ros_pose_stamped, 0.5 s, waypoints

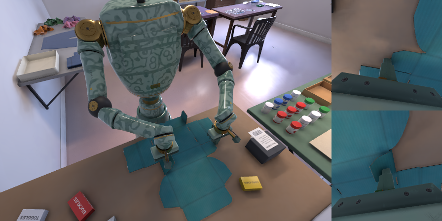R 507 -95 40, 0 1 -100, -1 -100 -1, 0. L 511 196 12, -1 2 -100, 1 -100 -2, 0. Base. Camera 811 -208 723, -64 26 -72, 39 92 -2
right_pose: {position: {x: 0.5071, y: -0.0954, z: 0.0401}, orientation: {x: -1.000, y: 0.004, z: -0.001, w: 0.006}}
right_gripper: {position: 0.0000}
left_pose: {position: {x: 0.5106, y: 0.1956, z: 0.0122}, orientation: {x: -1.000, y: -0.003, z: 0.003, w: 0.012}}
left_gripper: {position: 0.0000}
base: {forward: 0.0000, left: 0.0000, turn_left: 0.000}

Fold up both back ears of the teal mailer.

right_pose: {position: {x: 0.5075, y: -0.0836, z: 0.0129}, orientation: {x: -1.000, y: 0.005, z: -0.005, w: 0.004}}
left_pose: {position: {x: 0.5103, y: 0.1857, z: 0.0198}, orientation: {x: -1.000, y: -0.002, z: 0.005, w: 0.006}}
base: {forward: -0.0002, left: 0.0004, turn_left: 0.000}
